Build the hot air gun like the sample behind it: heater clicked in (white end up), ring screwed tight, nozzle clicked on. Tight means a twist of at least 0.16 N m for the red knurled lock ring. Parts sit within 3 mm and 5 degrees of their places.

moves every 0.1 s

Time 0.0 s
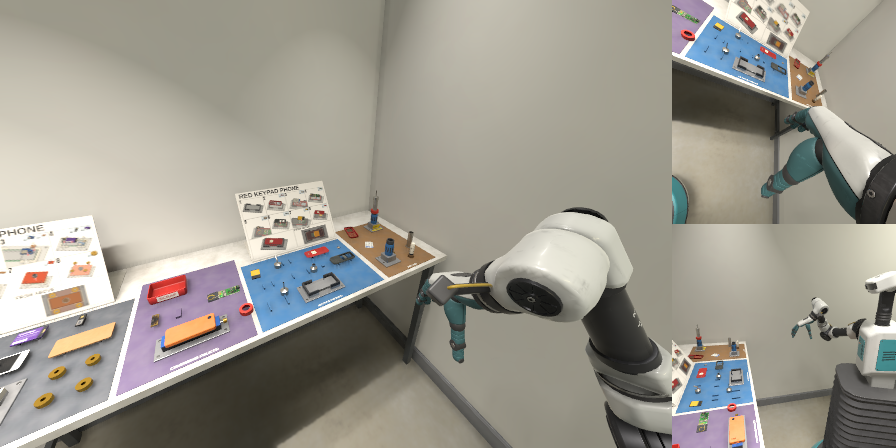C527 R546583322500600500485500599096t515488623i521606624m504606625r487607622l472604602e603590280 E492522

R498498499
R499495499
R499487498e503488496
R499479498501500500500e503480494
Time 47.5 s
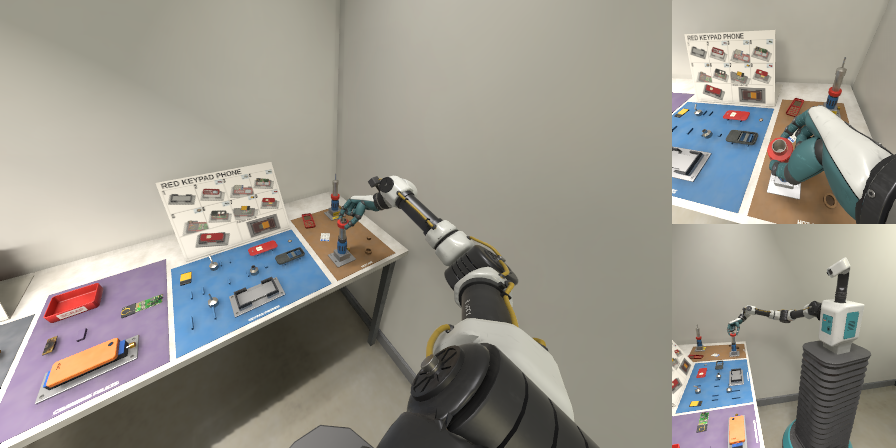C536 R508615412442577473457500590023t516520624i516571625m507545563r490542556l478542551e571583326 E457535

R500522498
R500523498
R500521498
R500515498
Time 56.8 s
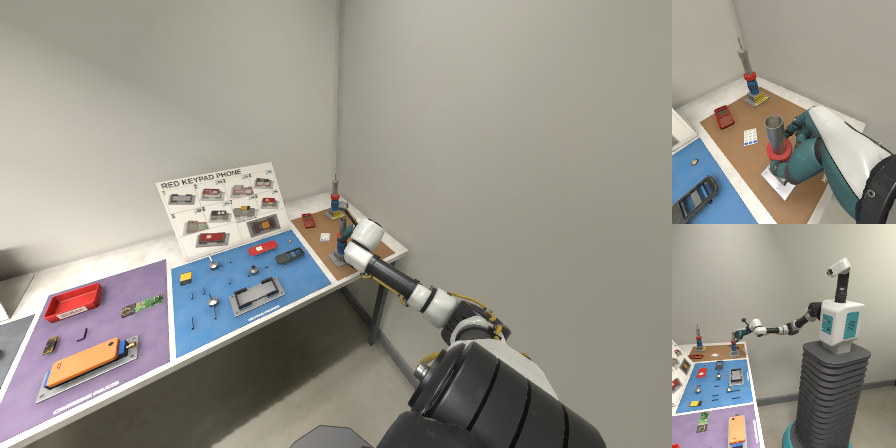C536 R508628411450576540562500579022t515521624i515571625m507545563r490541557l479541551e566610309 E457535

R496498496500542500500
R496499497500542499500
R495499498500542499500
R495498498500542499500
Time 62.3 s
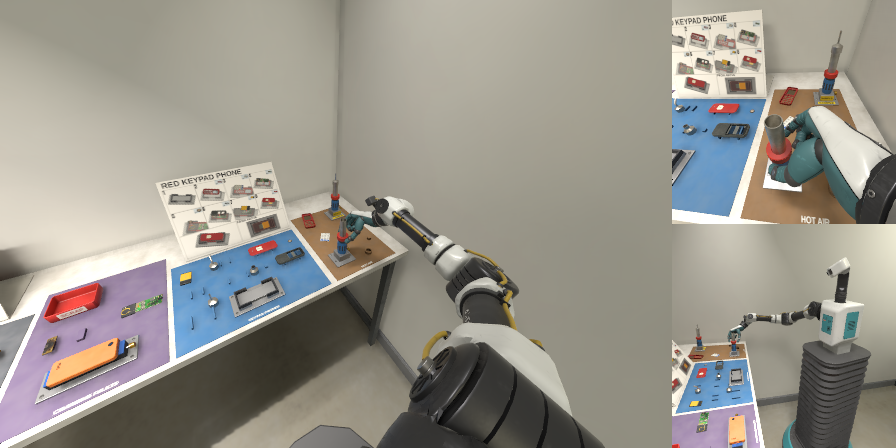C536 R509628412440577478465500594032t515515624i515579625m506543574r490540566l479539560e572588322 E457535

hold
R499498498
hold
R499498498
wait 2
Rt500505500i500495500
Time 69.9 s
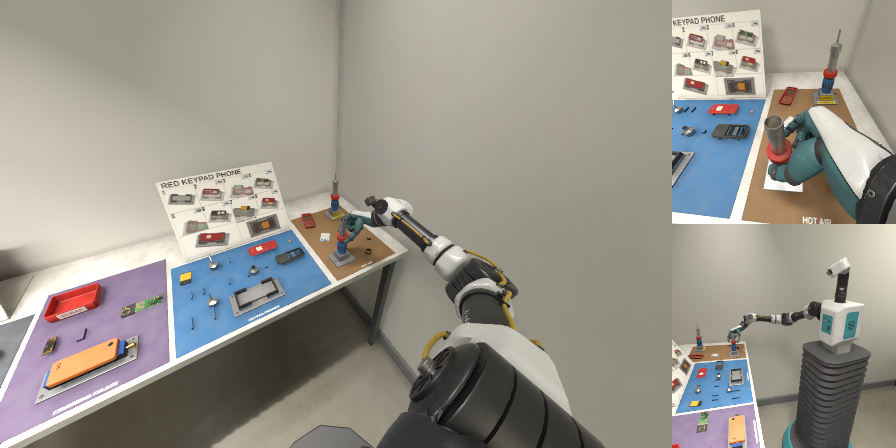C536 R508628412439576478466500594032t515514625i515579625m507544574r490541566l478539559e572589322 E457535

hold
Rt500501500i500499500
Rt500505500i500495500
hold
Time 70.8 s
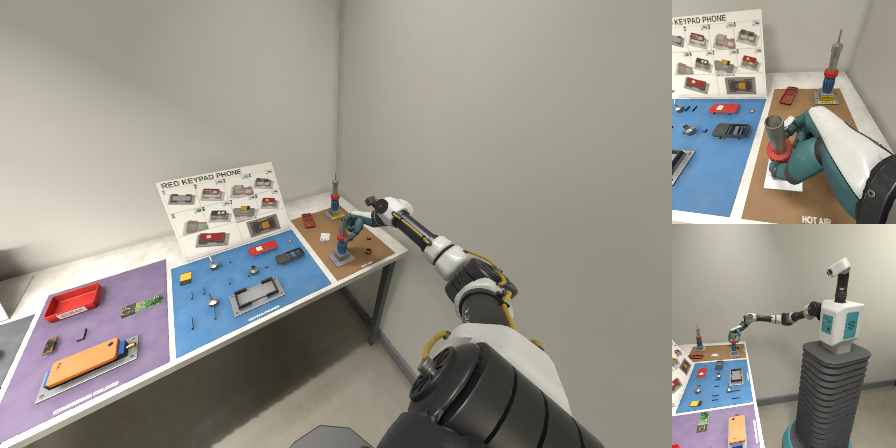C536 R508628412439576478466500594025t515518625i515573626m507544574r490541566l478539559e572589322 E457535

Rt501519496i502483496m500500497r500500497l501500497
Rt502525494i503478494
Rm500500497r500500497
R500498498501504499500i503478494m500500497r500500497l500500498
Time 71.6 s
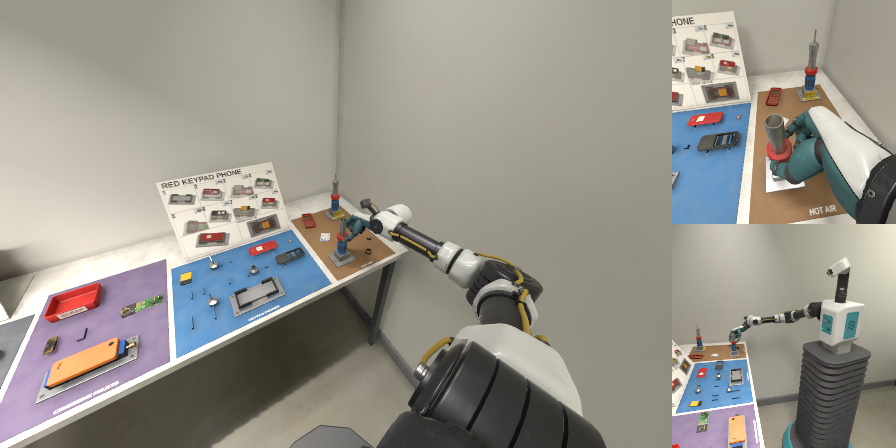C536 R509628411437577494490500600022t515521624i515572625m507544566r491540559l479540554e579585319 E457535

R499498496500520501500t502519496i502482496m500500497r499501498l500501498
R499498496500521501500l500501498
R499498496500524500500i502482495m500501498r500501499
R499498496500526500500t502520495i502480494r500501499l500501499
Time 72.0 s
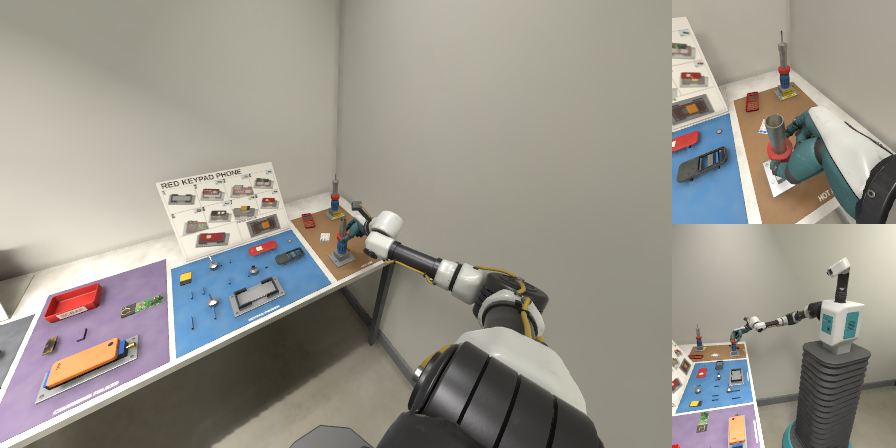C536 R508628411438577514523500597022t515521624i515572625m507544563r490541557l479541552e581589314 E457535

R498498496501528500500t503523494i503477493m500501499
R498499496501533500500r500501499
R498498496501539500500r500501499
R497498496501542500500t502523494i503478494
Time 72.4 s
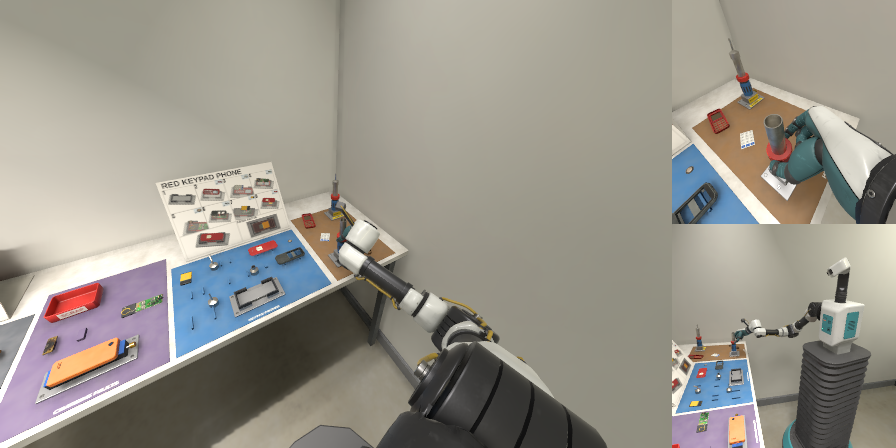C536 R509628411453576544568500573023t515520624i515571625m507545563r490542556l478542551e566610309 E457535

R496498496500542500500
R496498497500542500500
R495498498500542499500
R495498498500542499500
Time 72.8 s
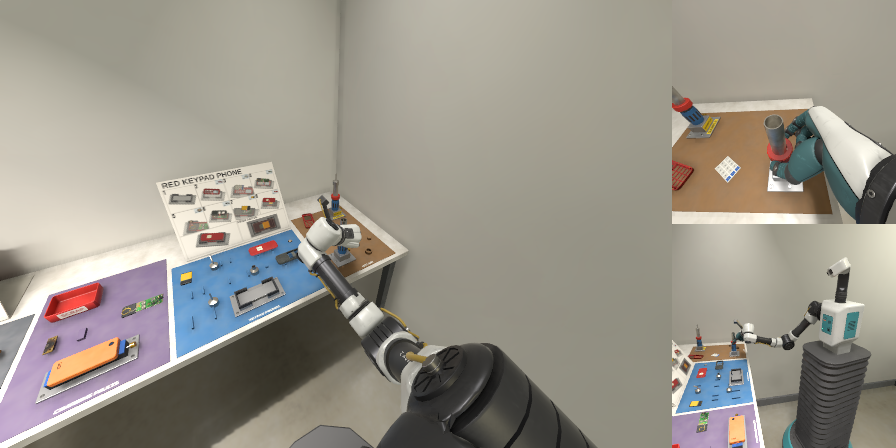C536 R508628410487577563598500520023t514521624i515571625m507545563r490543556l478542551e530621309 E457535

R495499499500541499500
R496498499500537499500
R496498500500533500500
R497498500501528500500
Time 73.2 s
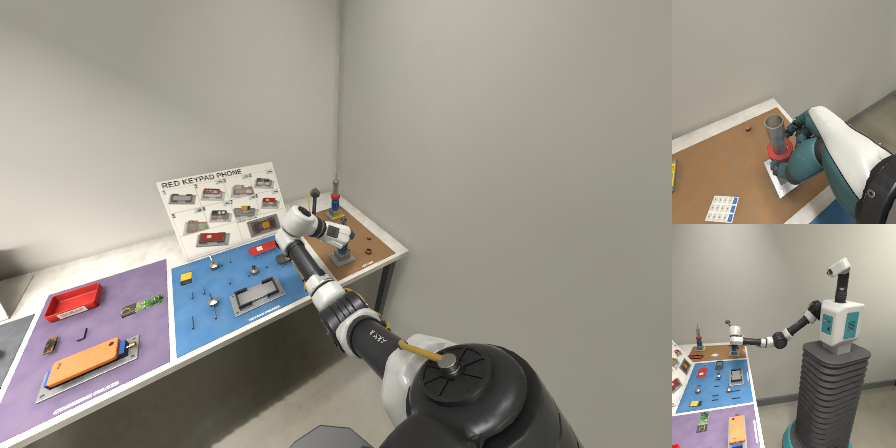C536 R508628410518577562596500472022t514521624i515571625m507545563r490543556l478542551e507610317 E457535

R498498500501522500500
R499498500500513500500t505523494
R500498499
R501498499500501500500
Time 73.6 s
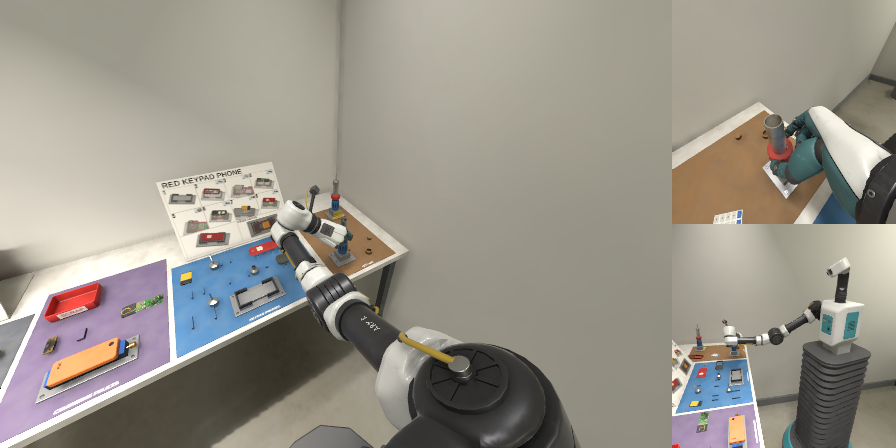C536 R508628410531576557588500452022t515521624i515572626m507545563r490543556l478542551e500601322 E457535

hold
Rt504521495i503479494
Rt502510498i501489498
Rt500499500i500501500
Rt500498500i500502500
Rt500496500i500504500
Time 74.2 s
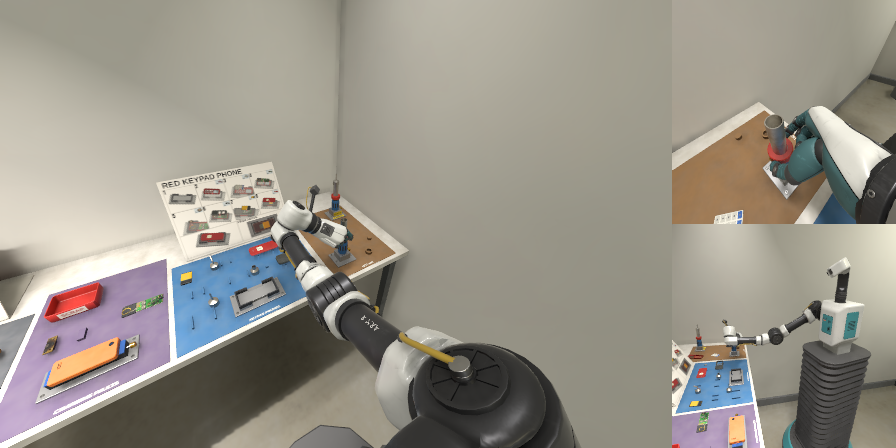C536 R508628410531576557588500452026t515519624i515574626m507545563r490543556l478542551e500601322 E457535

R500498498t500494500i500506500m500499503r500499502l500499502
Rm500499507r500499504
Rt500498500m500498507r500497505l501498505
Rm500500506r500499506l500499503
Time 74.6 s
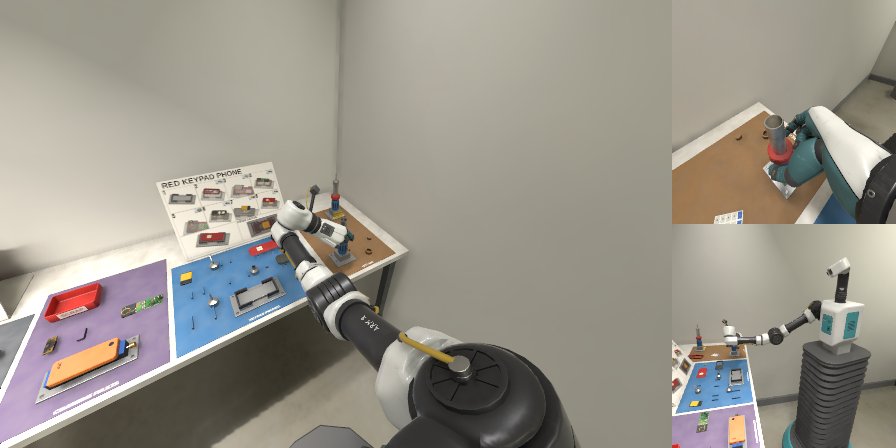C536 R508628410531576557588500452032t514514624i515579626m507543570r490540560l479540555e500601322 E457535

R500498498500496500500m500500505
R501498498500489500500r500501503l500500502
R503499498500481500500r500500502
R504498498500473500500r500500502
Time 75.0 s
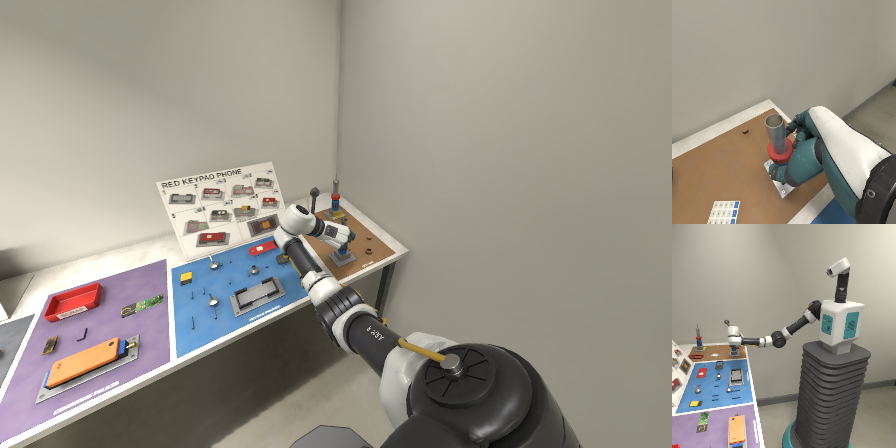C536 R508629410519576562596500471032t515515624i515579626m507543574r490541565l478540557e505608318 E457535

R505498498500468500500l500500502
R505498498500464500500
R505498499500461500500r500500501
R505497500501459500500l501499501
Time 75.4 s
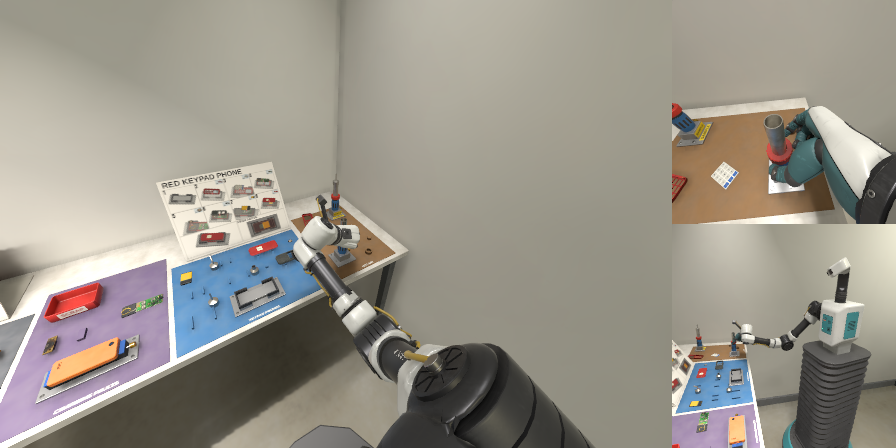C536 R509629410484577562597500525032t515515624i515579626m507543574r490541566l478540559e526621310 E457535

R505496501501458500500
R504497502500457500500
R503497502500458500500
R502498502500458500500
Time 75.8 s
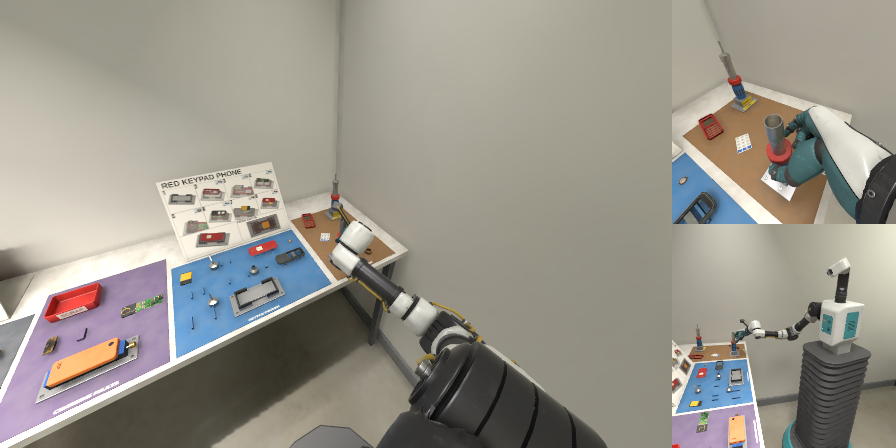C536 R509629411451577541563499578032t515515624i515579626m507543574r490540566l479539559e560614308 E457535

R501498502499459500500
R501497503499465500500
R502496503500472501500
R502497504500476501500
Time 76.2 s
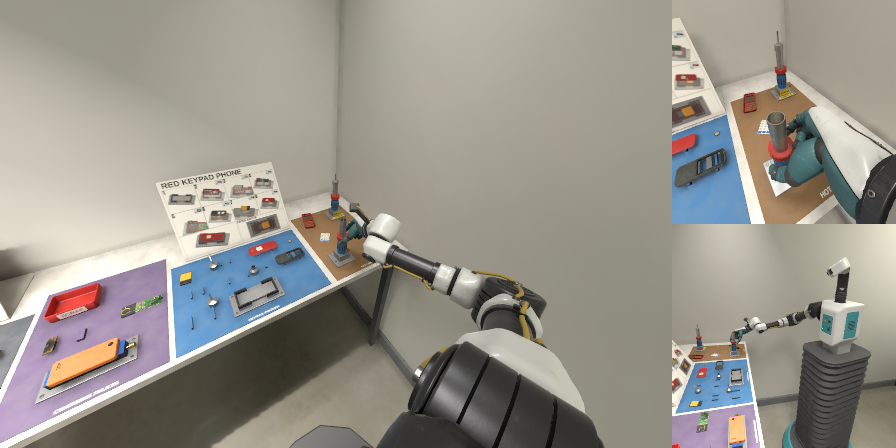C536 R508629410437577512519500598032t515515624i515579626m507543574r490540566l479539559e581591313 E457535

R502497504500478500500
R501497504500479500500
R501497503500480500500
R500498501500480500500
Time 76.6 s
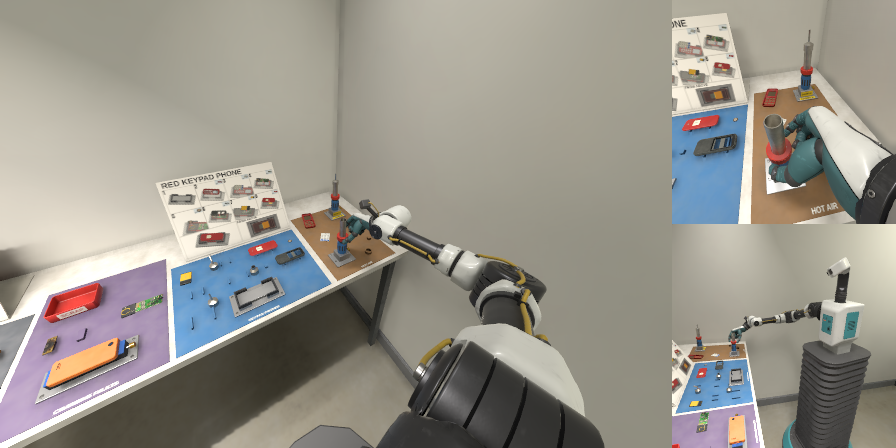C536 R509628412436577492488500599032t515515624i515579626m507543574r490540566l479539559e580585318 E457535

R499498500500480499500
R498498500500481499500
R497497499500485500500
R498498498
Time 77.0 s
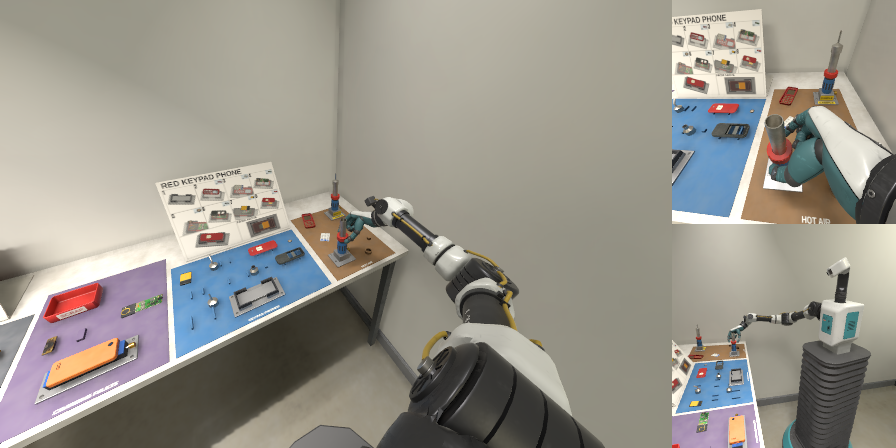C536 R508628411440577477465500594032t515515624i515579626m507543574r490540566l479539559e572588322 E457535

hold
hold
hold
Rt500505501i500495500
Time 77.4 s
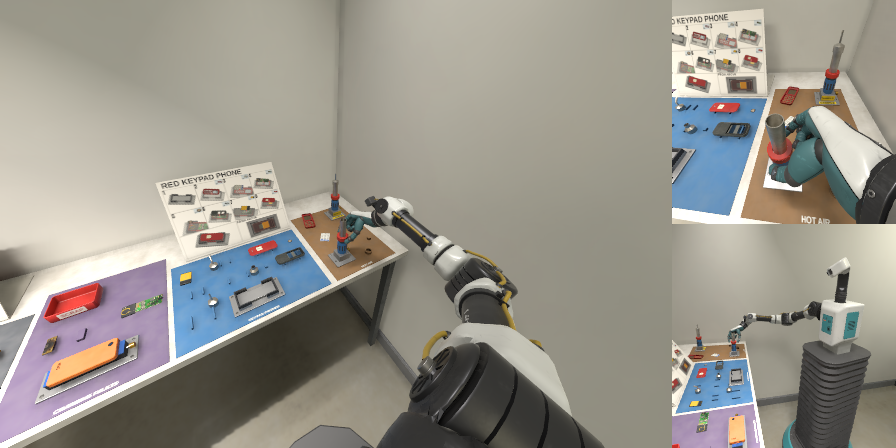C536 R508628411440577477465500594032t515515624i515579626m507543574r490540566l479539559e572589323 E457535

hold
Rt500505500i500494500
Rt500505500i500494500
Rt500501500i500494500
Rt501505499i501494499
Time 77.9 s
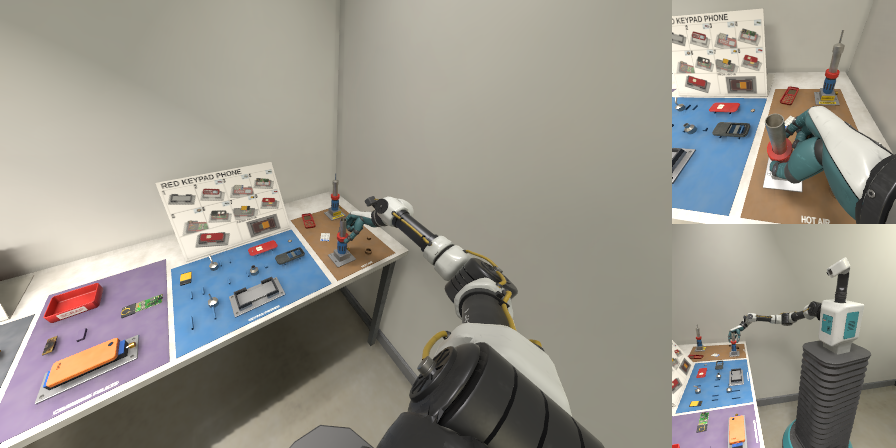C536 R508628411440577477465500594024t515520625i515573626m507543574r490540566l479539559e572589322 E457535

Rt501513497i502486497m500500498r500500497l500500498
Rt502522494i503479494m500500497
R500498498500504500500t502523494i503477493m500500497l501500497
R501498497500510500500t502524494i503476493m500500497r500500497
R501498496500516500500m500500497l501501497
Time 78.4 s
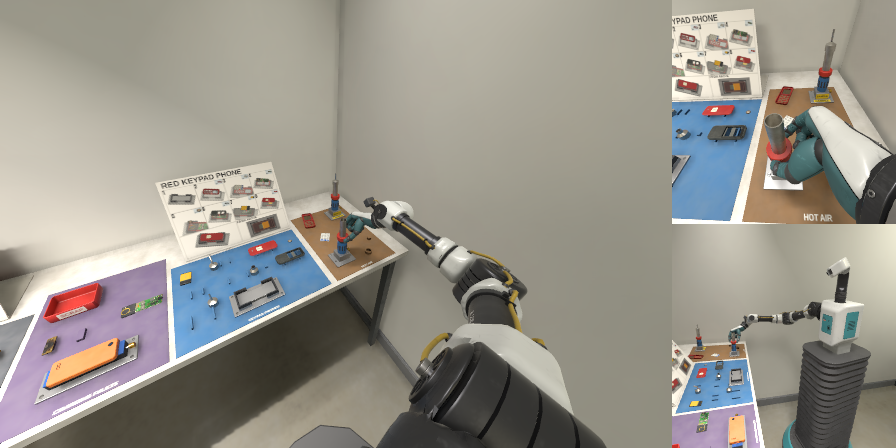C536 R509629411438577483474500597022t515521624i516572625m507544570r491540562l479539556e575587321 E457535

R500498496500519500500m500500497r500500497
R500498496501520500500m500500497r500500497l500500498
R499498496501520500500m500500497l500500498
R499498495500521500500m500500497r499500497l500500498
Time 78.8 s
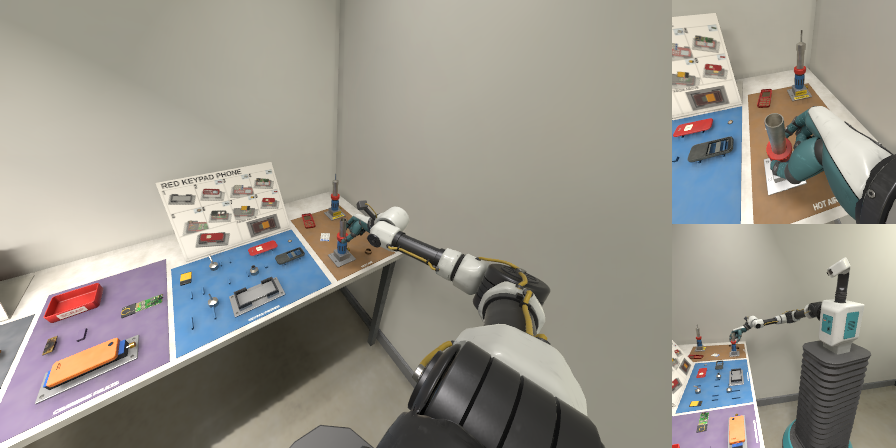C536 R509629411437577502503500600022t515521624i516572625m507544566r491540559l479540553e581585316 E457535

R498498495500524501500
R498498496500525501500t503523494m500501498r500501498l500501498
R498498496500527501500
R498498496501534500500
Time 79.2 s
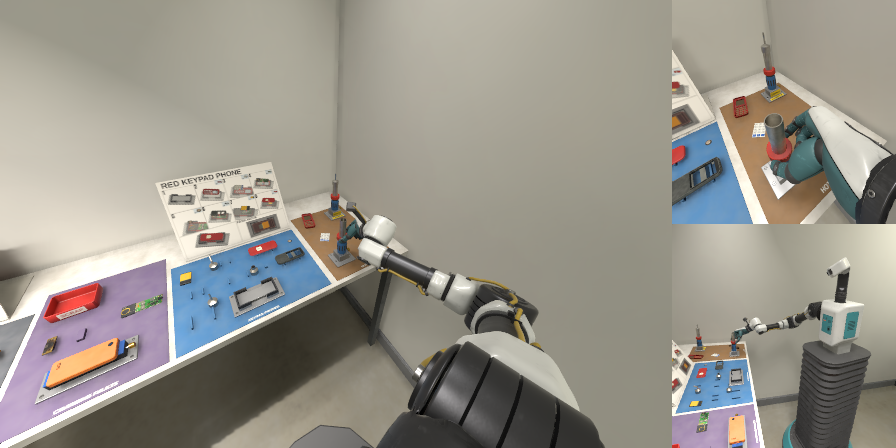C536 R508628411440577522535500594022t514521624i516572625m507544564r490541557l479541551e579595312 E457535

R497498496501540500500m500501499r499501499l500501499
R496498496500542500500
R495498496500543500500
R495499497500543500500t503525493i502478493r500502499
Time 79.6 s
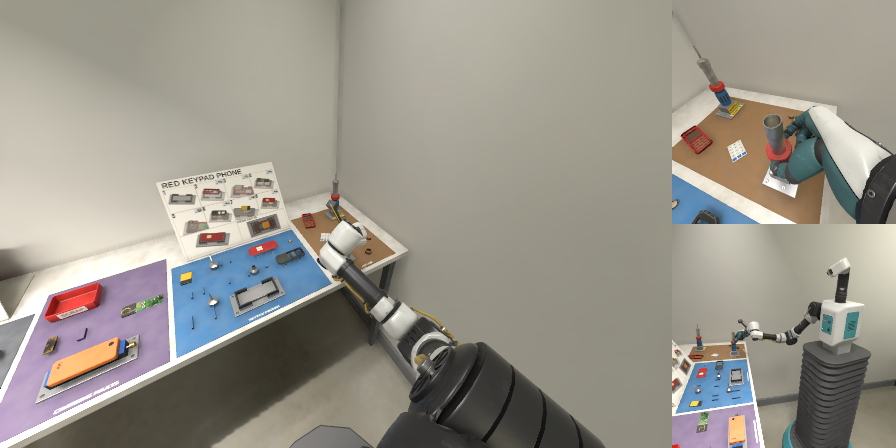C536 R509629410467576556586500551023t514520624i516571625m507545563r490542556l478542551e550619308 E457535

R494499498500543500500
R494499498500543500500
R494499499499542500500
R494498500499538500500
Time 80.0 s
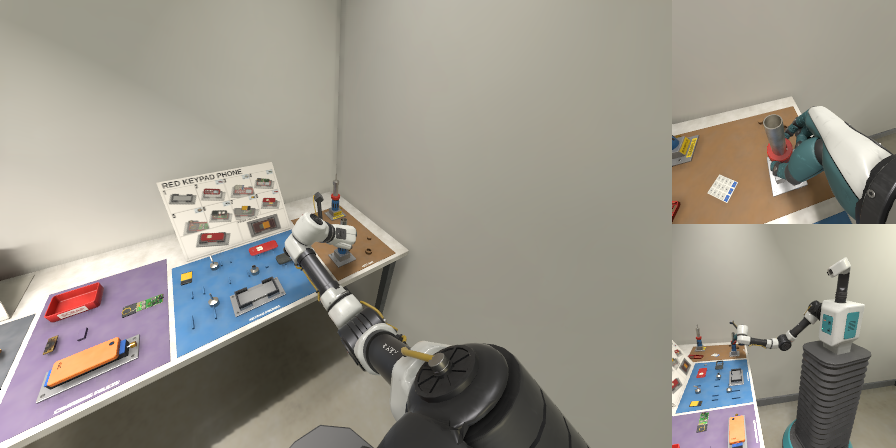C536 R508629410505576565600501492023t514520624i514571625m507545563r490543556l478542550e518618312 E457535

R495498500499534499500
R496498500499530500500
R497498500500523500500
R498498499500515500500
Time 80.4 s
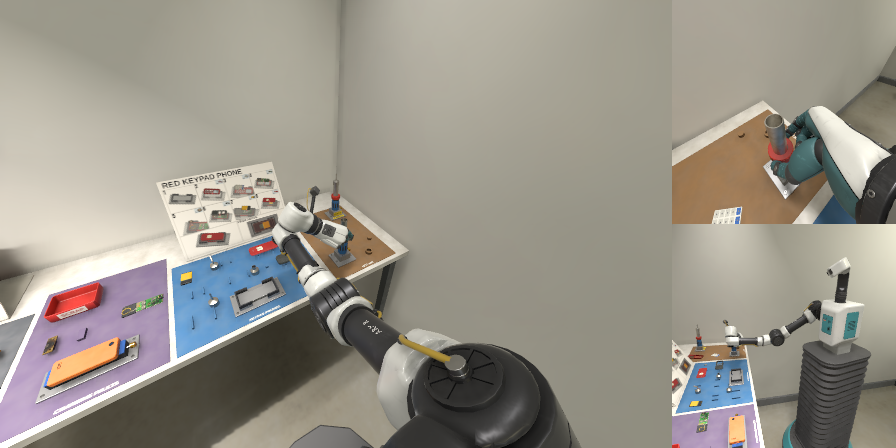C536 R508629410528576559590500457023t514521624i514572625m507545563r490543556l478542550e502604321 E457535

hold
hold
hold
Rt504518496i503482496
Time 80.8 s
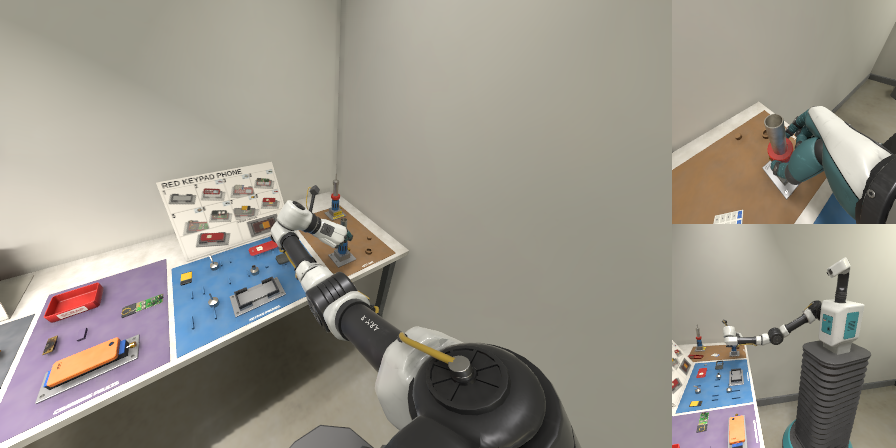C536 R508629410531576557588500452023t514521624i514572625m507545563r490543556l478542550e500601322 E457535

Rt501506499i501494499
Rt500499500i500501500
Rt500497500i500503500
Rt500495500i500505500
Rt501494500i500506500m500499505r500498504l500499503
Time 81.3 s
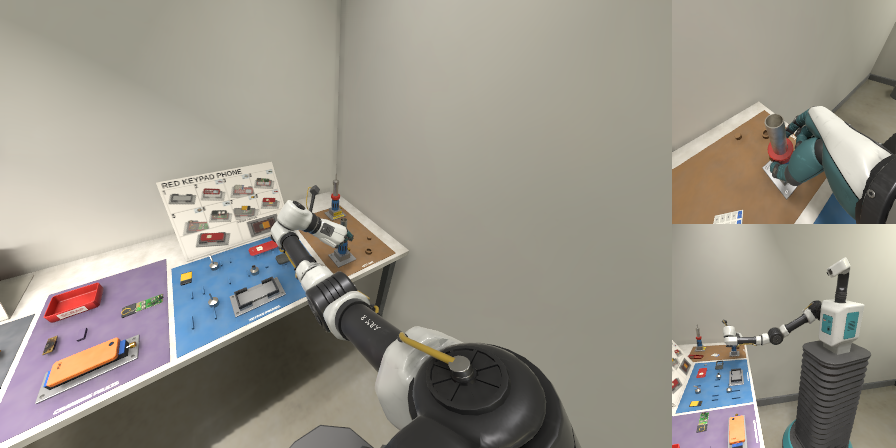C536 R508629410531576557588500452029t514517624i514576625m507545563r490543556l478542550e500601322 E457535

Rt501496500i500504500m500498507
Rm500498507r500498507l501498506
R500498498500499500500t501500500i501500500m500500506r500500504l500499503
R500498498500494500500m500500504r500500502
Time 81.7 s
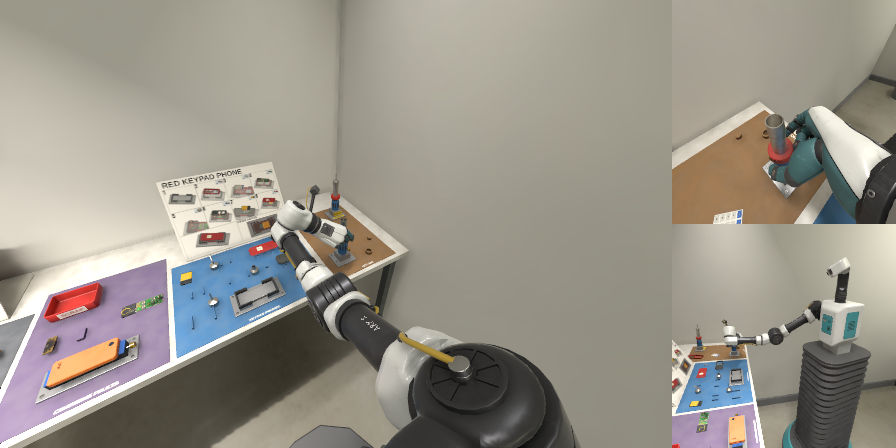C536 R508629410530576557589500454032t515514624i515579625m507543572r490541562l478540556e500601322 E457535

R502498498500486500500m499500503r500500502l500500502
R503498498500477500500
R504498497500471500500m500500501r500500502
R505498497500467500500r500500502l500500502
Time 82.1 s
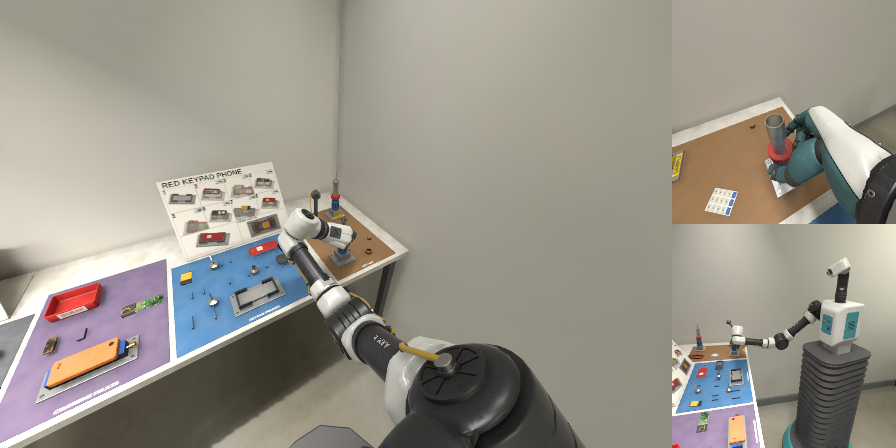C536 R508629410508577564599500488032t515514624i515579625m506543574r490541564l478540558e511613315 E457535

R505498499500462500500
R505498500500459500500l501500501
R505497500501459500500r500499501l501500501
R504497501501458500500
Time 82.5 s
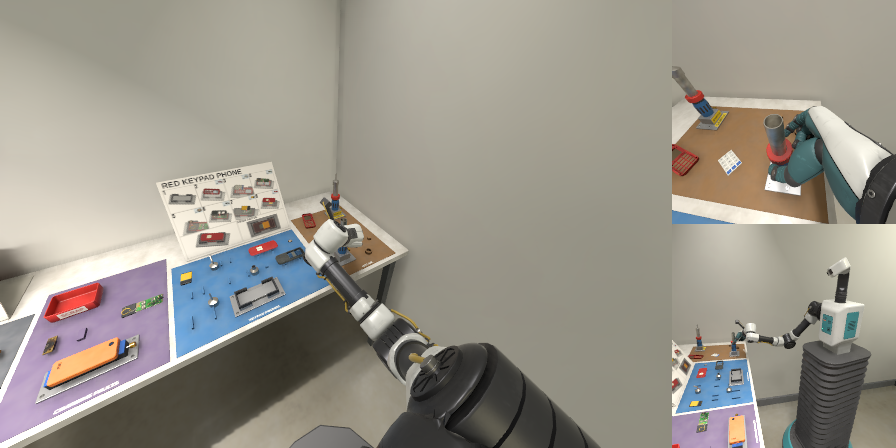C536 R509629411475577559592500539032t515514624i515579625m506543574r490541566l479539559e537622308 E457535

R503497502500458500500
R503497502500458500500
R502498502500458500500
R502498503499461501500
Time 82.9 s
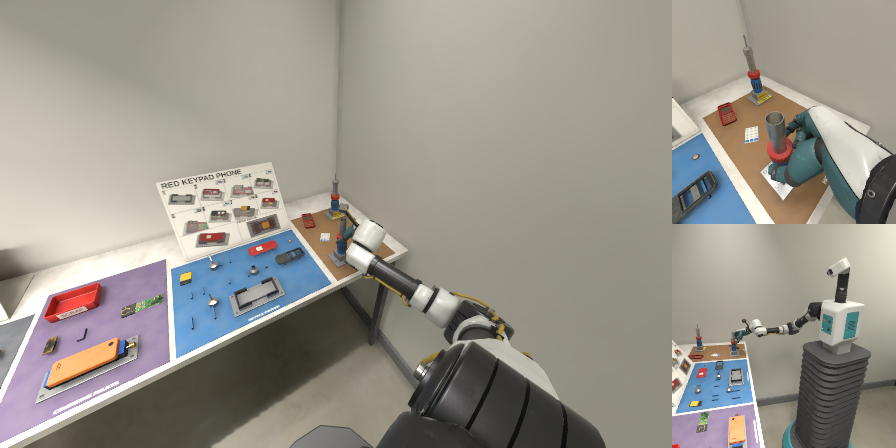C536 R508629411446577534552499586032t515514624i515579625m506543574r490540566l479539560e571606310 E457535

R501497503499468501500
R501496504500473501500
R501497504500476500500
R502497504500478500500
